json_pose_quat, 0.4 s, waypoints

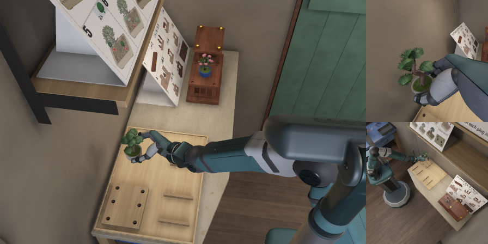R 191 656 1126, -38 76 -53, 89 45 0, 48, tips 15 14 125, 21 77 126, 4 77 125. Base. Camera -323 298 2010, 59 22 -77, 35 -94 0
{"arm": {"position": [0.191, 0.656, 1.126], "rotation": [0.415, -0.456, -0.745, -0.256], "gripper": 0.048, "thumb": [0.015, 0.014, 0.125], "index": [0.021, 0.077, 0.126], "middle": [0.004, 0.077, 0.125]}, "base": [0.000, 0.000, 0.000]}

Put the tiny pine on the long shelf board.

{"arm": {"position": [0.192, 0.656, 1.126], "rotation": [0.414, -0.457, -0.744, -0.257], "gripper": 0.033, "thumb": [0.016, 0.025, 0.123], "index": [0.021, 0.071, 0.125], "middle": [0.004, 0.071, 0.124]}, "base": [0.052, 0.000, 0.000]}
